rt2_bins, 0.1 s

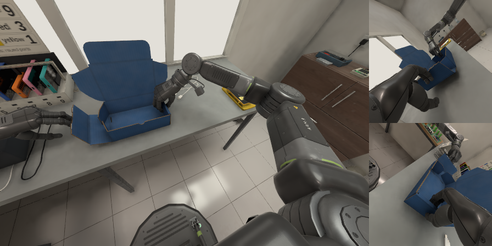R 566 -140 41, 14 5 -99, -5 100 4, 4, tips 14 37 124, 24 56 125, 5 56 125, -10 42 56, -22 42 51. L 549 212 70, 24 -47 -85, -15 84 -51, 46, tips 15 -16 124, 23 -77 125, 6 -76 125, -10 -40 66, -21 -39 60. Base. Head -24 40. Camera 185 -34 447, 53 -31 -79, -40 -91 9

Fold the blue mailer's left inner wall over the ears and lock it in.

0 128 128 128 128 128 128 255 128 128 128 128 128 128 128 128 128 128 128 128 128 128 128 128 115 132 123 126 125 130 128 128 128 128 128 128 128 128 128 128 128 128 128 128 128 128 128 128 128 128
